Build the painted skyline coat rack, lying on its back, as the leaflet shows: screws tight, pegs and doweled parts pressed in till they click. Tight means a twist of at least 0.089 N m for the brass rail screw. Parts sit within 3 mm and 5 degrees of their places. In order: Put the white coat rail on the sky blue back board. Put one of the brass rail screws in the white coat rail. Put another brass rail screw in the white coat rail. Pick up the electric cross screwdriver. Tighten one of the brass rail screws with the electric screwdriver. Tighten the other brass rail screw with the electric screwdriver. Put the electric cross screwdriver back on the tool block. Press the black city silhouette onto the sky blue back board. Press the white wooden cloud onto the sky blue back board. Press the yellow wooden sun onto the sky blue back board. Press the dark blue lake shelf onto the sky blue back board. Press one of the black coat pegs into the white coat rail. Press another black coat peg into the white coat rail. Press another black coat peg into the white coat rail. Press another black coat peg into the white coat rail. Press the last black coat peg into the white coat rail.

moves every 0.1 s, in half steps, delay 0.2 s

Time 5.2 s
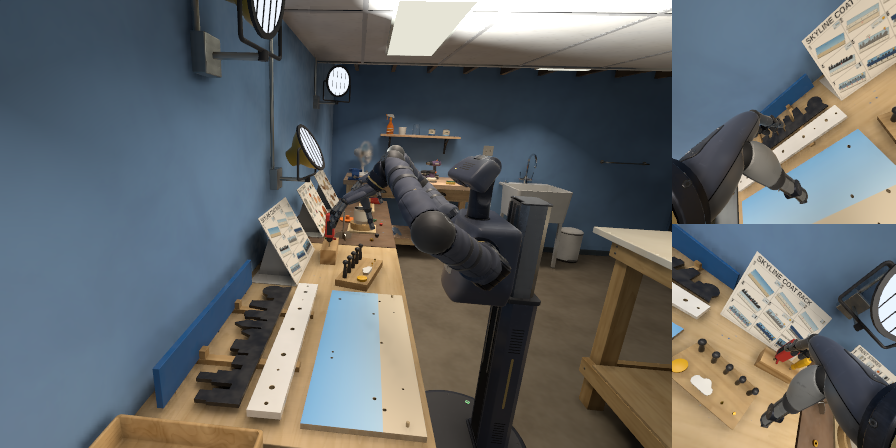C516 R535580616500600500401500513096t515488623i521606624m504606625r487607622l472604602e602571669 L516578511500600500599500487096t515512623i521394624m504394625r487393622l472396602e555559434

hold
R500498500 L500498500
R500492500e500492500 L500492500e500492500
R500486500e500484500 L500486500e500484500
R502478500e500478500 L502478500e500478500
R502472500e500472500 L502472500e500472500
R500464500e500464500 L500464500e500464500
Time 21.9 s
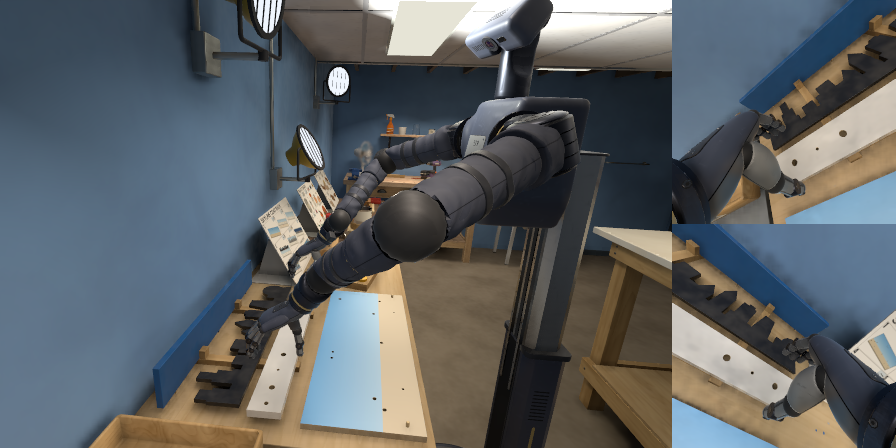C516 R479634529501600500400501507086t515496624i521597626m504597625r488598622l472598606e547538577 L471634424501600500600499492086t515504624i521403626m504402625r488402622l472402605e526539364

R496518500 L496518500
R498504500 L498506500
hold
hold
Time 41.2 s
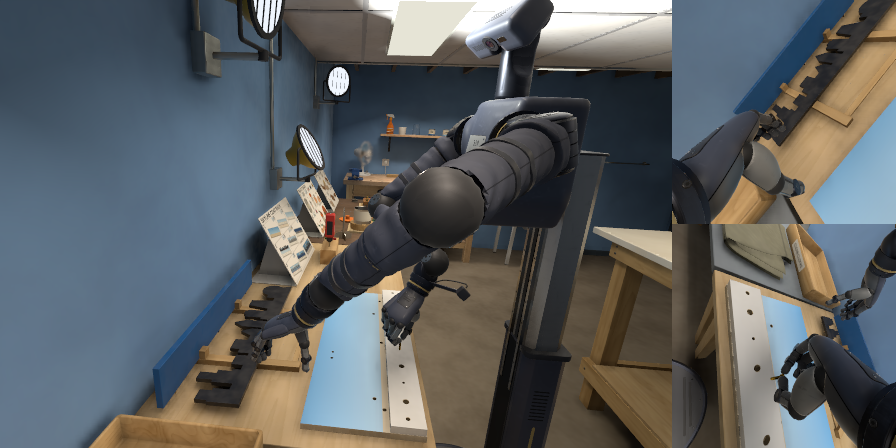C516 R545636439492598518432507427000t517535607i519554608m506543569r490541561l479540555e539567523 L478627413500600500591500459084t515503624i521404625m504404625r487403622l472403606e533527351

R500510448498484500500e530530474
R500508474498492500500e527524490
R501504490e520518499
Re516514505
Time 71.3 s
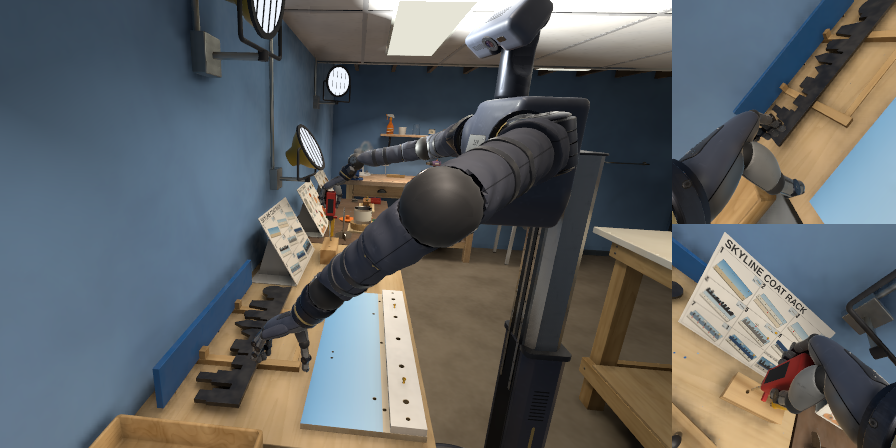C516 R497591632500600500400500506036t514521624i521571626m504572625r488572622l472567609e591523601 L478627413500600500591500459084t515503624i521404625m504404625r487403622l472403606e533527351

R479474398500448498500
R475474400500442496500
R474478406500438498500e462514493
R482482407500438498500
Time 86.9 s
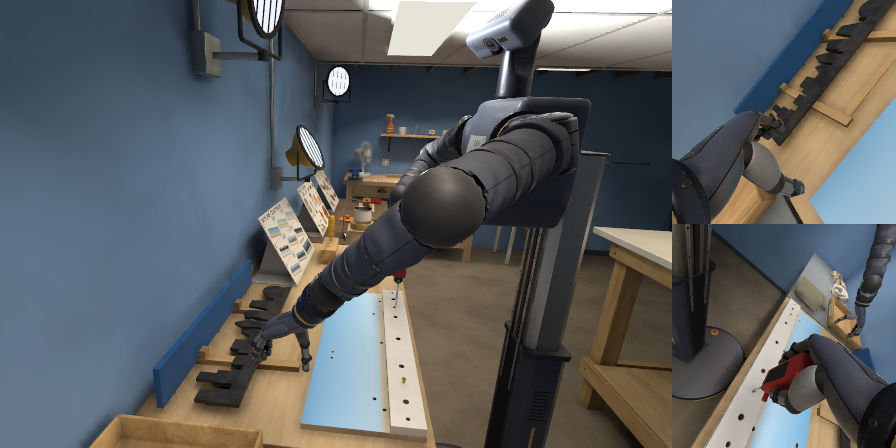C516 R558609514501600501491501400035t515521624i520571625m504571625r488571621l472567609e595530600 L478627413500600500591500459084t515503624i521404625m504404625r487403622l472403606e533527351

hold
hold
hold
hold
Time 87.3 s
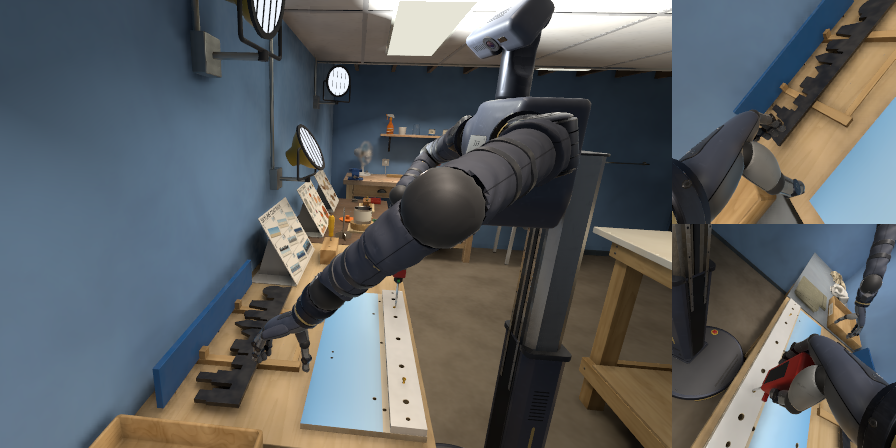C516 R558609514501600501491501400035t515521624i520571625m504571625r488571621l472567609e595530600 L478627413500600500591500459084t515503624i521404625m504404625r487403622l472403606e533527351

hold
hold
hold
hold
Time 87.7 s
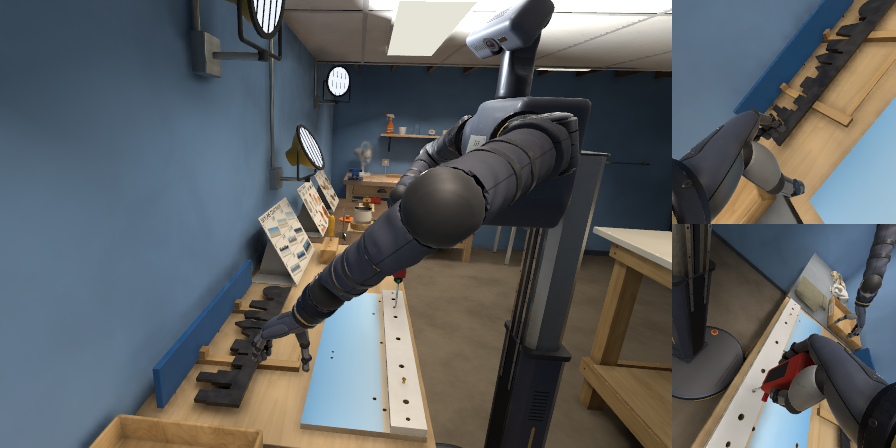C516 R558609514501600501491501400035t515521624i520571625m504571625r488571621l472567609e595530600 L478627413500600500591500459084t515503624i521404625m504404625r487403622l472403606e533527351

hold
hold
hold
hold
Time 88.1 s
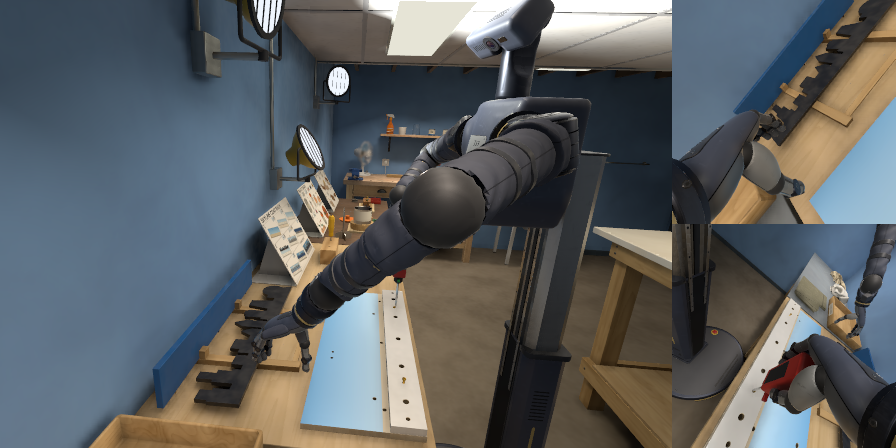C516 R558609514501600501491501400035t515521624i520571625m504571625r488571621l472567609e595530600 L478627413500600500591500459084t515503624i521404625m504404625r487403622l472403606e533527351

hold
hold
hold
hold
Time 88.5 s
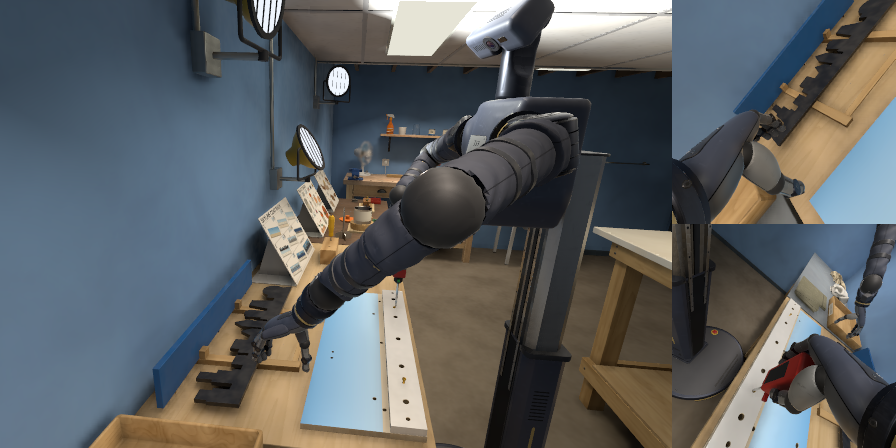C516 R558609514501600501491501400035t515521624i520571625m504571625r488571621l472567609e595530600 L478627413500600500591500459084t515503624i521404625m504404625r487403622l472403606e533527351

hold
hold
hold
hold
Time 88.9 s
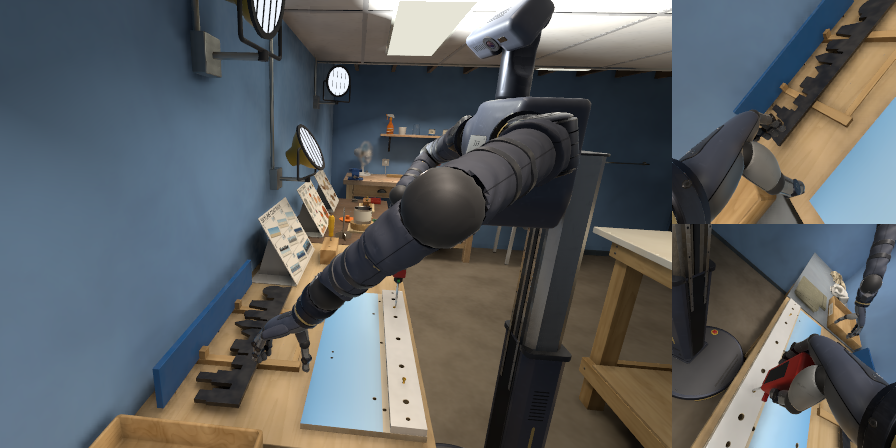C516 R558609514501600501491501400035t515521624i520571625m504571625r488571621l472567609e595530600 L478627413500600500591500459084t515503624i521404625m504404625r487403622l472403606e533527351

hold
hold
hold
hold
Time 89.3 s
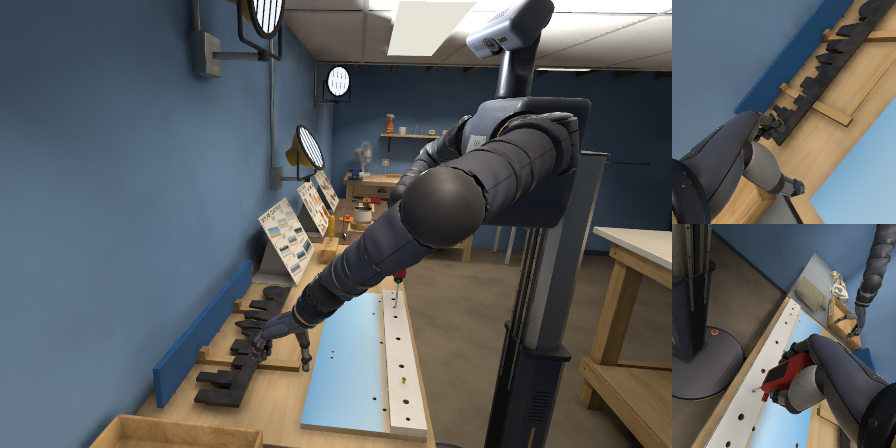C516 R558609514501600501491501400035t515521624i520571625m504571625r488571621l472567609e595530600 L478627413500600500591500459084t515503624i521404625m504404625r487403622l472403606e533527351

hold
hold
hold
Rt501541484
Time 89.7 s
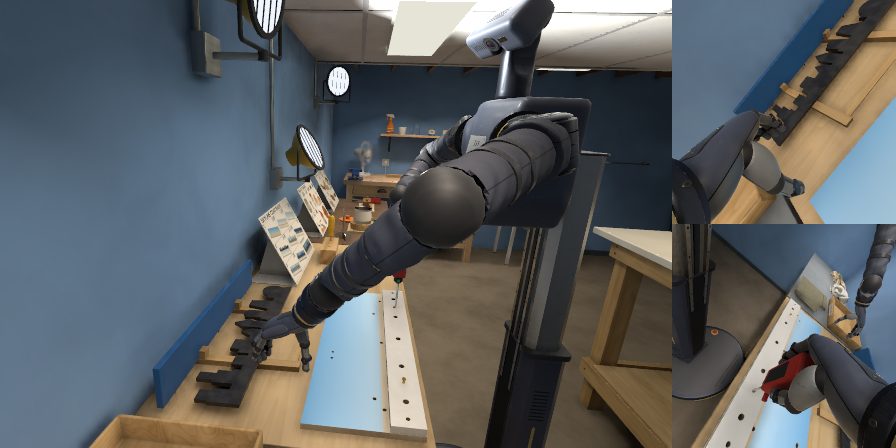C516 R558609514501600501491501400035t515521624i520571625m504571625r488571621l472567609e595530600 L478627413500600500591500459084t515503624i521404625m504404625r487403622l472403606e533527351

hold
hold
hold
hold
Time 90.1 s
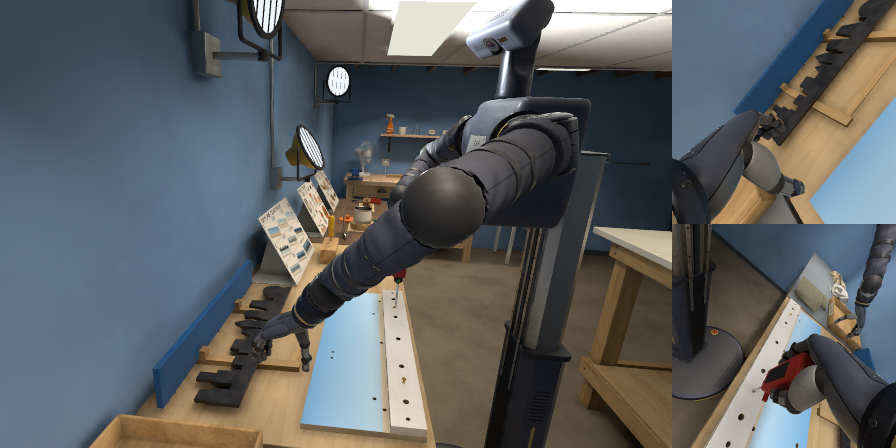C516 R558609514501600501491501400036t514521624i520571625m504572625r488572621l472567609e595530600 L478627413500600500591500459084t515503624i521404625m504404625r487403622l472403606e533527351

hold
hold
hold
hold
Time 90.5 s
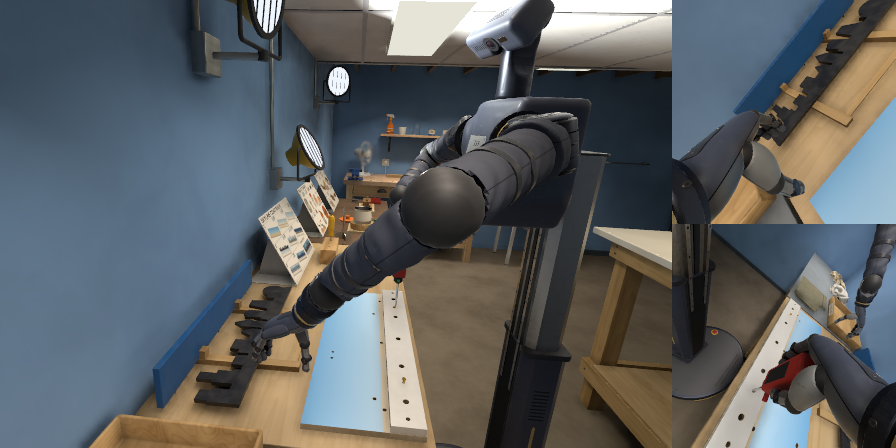C516 R558609514501600501491501400036t514521624i520571625m504572625r488572621l472567609e595530600 L478627413500600500591500459084t515503624i521404625m504404625r487403622l472403606e533527351

hold
hold
hold
hold
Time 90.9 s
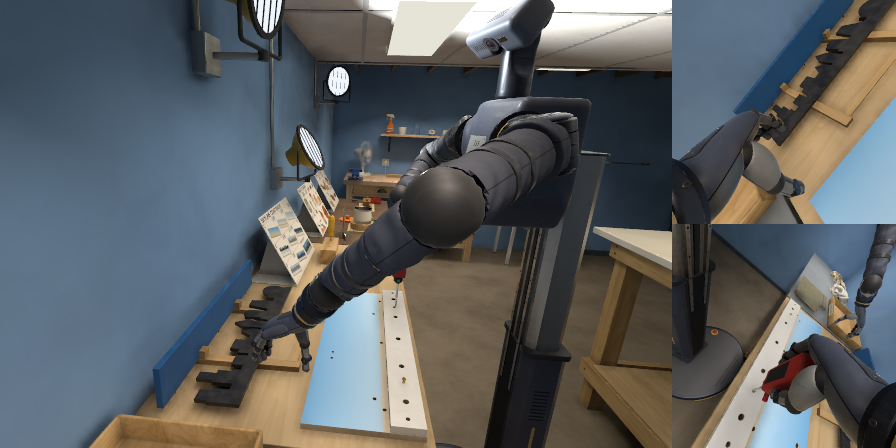C516 R558609514501600501491501400036t514521624i520571625m504572625r488572621l472567609e595530600 L478627413500600500591500459084t515503624i521404625m504404625r487403622l472403606e533527351

hold
hold
hold
hold
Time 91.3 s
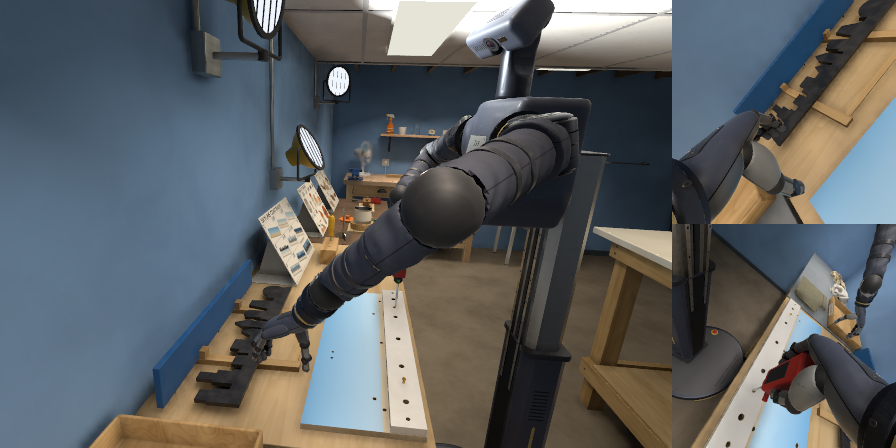C516 R558609514501600501491501400036t514521624i520571625m504572625r488572621l472567609e595530600 L478627413500600500591500459084t515503624i521404625m504404625r487403622l472403606e533527351

hold
hold
hold
hold
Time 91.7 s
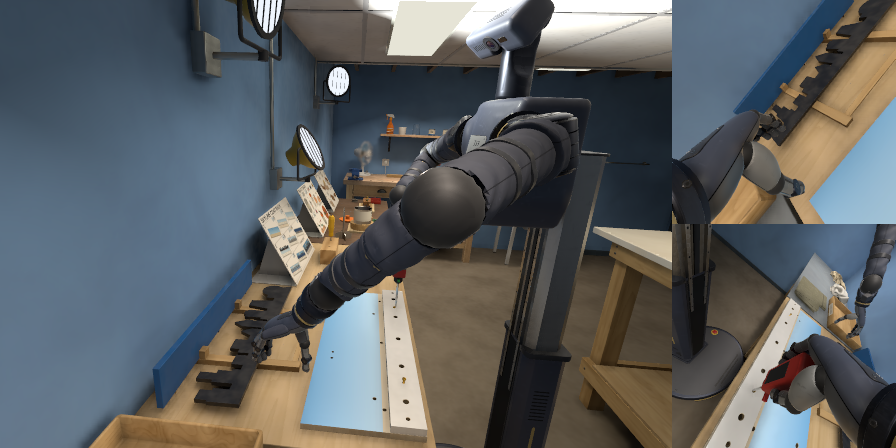C516 R558609514501600501491501400036t514521624i520571625m504572625r488572621l472567609e595530600 L478627413500600500591500459084t515503624i521404625m504404625r487403622l472403606e533527351

hold
hold
Rt503541484i500476493
hold
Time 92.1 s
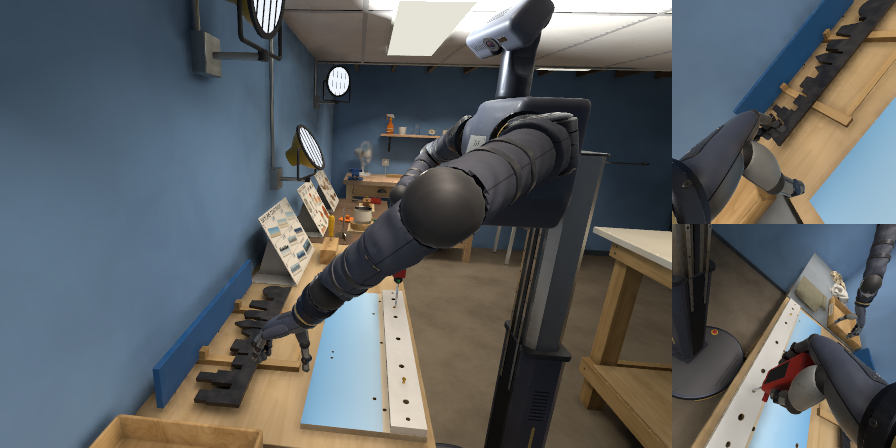C516 R558609514501600501491501400036t514521624i520571625m504572625r488572621l472567609e595530600 L478627413500600500591500459084t515503624i521404625m504404625r487403622l472403606e533527351

hold
hold
hold
R498500504
